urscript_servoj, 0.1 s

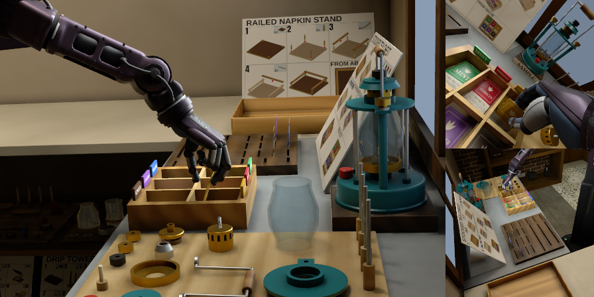R joints 101 119 -129 94 67 -31 26, 217 -591 903, -6 7 -100, 80 -60 -9, 20, tips 13 23 105, 20 55 105, 5 55 105, -8 34 53, -18 33 48. Torso joints 753. Base. Camera -390 -1686 1263, 49 84 -24, 85 -52 -6
servoj([1.7686, 2.0812, -2.2588, 1.6329, 1.1694, -0.5392, 0.4581])
rq_move(193)
set_thumb([0.013, 0.023, 0.105])
set_index([0.020, 0.055, 0.105])
set_middle([0.005, 0.055, 0.105])
set_ring([-0.008, 0.034, 0.053])
set_little([-0.018, 0.033, 0.048])
set_torso([0.753])
set_base([0.000, 0.000, 0.0000])

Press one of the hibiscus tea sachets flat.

servoj([1.7585, 2.0835, -2.2395, 1.6374, 1.1793, -0.5486, 0.4501])
rq_move(198)
set_thumb([0.013, 0.025, 0.105])
set_middle([0.006, 0.055, 0.105])
set_ring([-0.008, 0.034, 0.054])
set_base([0.000, 0.000, 0.0001])
